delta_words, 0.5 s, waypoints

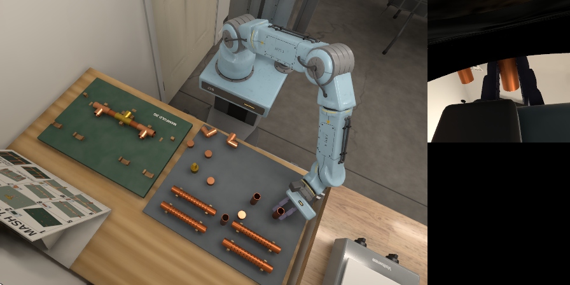R 257 841 221, -76 42 -50, 55 1 -84, 20. Base. Camera 883, 6 88 47, 100 -7 0

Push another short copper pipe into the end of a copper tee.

R left 1 up 9 tipaway 0 close 20
